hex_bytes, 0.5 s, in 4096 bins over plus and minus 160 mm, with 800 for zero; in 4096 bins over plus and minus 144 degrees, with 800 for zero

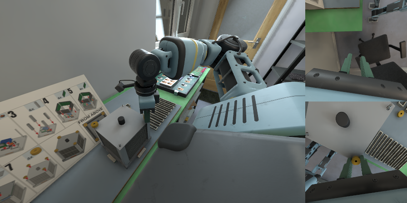R -24 302 285, 0 100 0, -13 0 99, 24. L -395 193 -276, 0 100 0, 65 0 -76, 26. Base. Head -55 38. Camera 1277, 0 62 79, 100 0 0

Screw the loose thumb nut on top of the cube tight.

8008008007FF801896FED800800800800800800C41800800800800800
